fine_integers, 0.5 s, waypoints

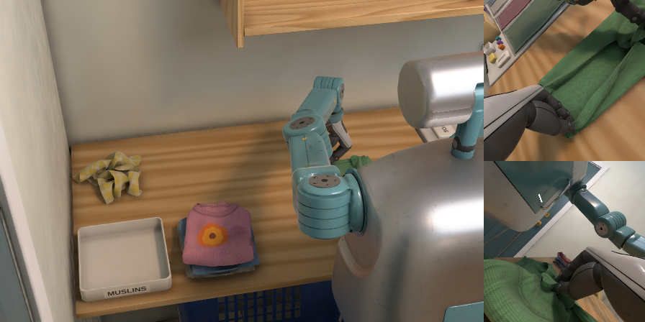R 334 20 41, -15 59 -79, -19 77 61, 0, tips 15 40 124, 21 50 126, 6 50 125. L 574 57 30, 0 47 -88, -1 88 47, 0, tips 16 -39 126, 22 -51 126, 4 -47 124. Base. Camera -791 575 1234, 75 -16 -64, -20 -98 1
33423,1986,4053,3463,-28753,-9833,0,1526,3966,12445,2139,5032,12558,574,4992,12491,57429,5700,3042,-107,30453,7675,0,1576,-3892,12592,2168,-5127,12581,353,-4652,12399,0,0,0

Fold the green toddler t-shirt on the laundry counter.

33410,1095,4168,3556,-28893,-9504,0,1974,7407,10663,1835,2748,11369,491,3940,11871,57475,5494,3025,-97,30531,7477,0,1934,-7808,10619,1837,-2801,11386,512,-3791,11877,-25,6,0
